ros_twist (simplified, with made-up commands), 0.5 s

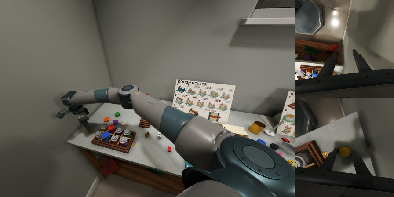R 729 34 28, 0 0 -100, 99 17 0, 54. L 436 407 269, 23 -13 -96, 50 87 0, 58. Base. Head -36 36. Camera 126 -48 609, 65 -48 -59, -59 -81 0

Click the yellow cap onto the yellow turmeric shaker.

right_twist: {linear: {x: 0.000, y: -0.001, z: -0.013}, angular: {x: 0.00, y: 0.00, z: 0.00}}
right_gripper: {position: 0.054}
left_twist: {linear: {x: 0.000, y: 0.000, z: 0.000}, angular: {x: 0.00, y: 0.00, z: 0.00}}
left_gripper: {position: 0.058}
cmd_vel: {linear: {x: 0.000, y: 0.000}, angular: {z: 0.000}}
head: {pan: 0.00, tilt: 0.00}
